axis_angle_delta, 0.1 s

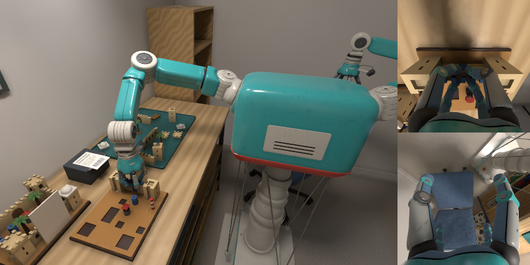R 344 -240 261, 0 0 -100, 0 100 0, 126, tips 0 -73 123, 72 0 123, 0 72 123, -72 0 123. L -297 516 66, 0 -2 -100, 70 -72 1, 15, tips 0 13 123, 14 0 122, 0 -15 123, -15 0 123. Base. Camera -759 158 632, 81 22 -54, 27 -96 1

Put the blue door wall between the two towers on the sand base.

left position: 0.0 0.0 -0.7; rotation: 0.42 0.89 0.17 0.1; gripper: 0.0; thumb: 0.0 -1.3 -0.7; index: -1.4 0.1 -0.8; middle: -0.2 1.6 -0.8; ring: 1.7 0.1 -1.0
base: 0.0 0.0 0.0
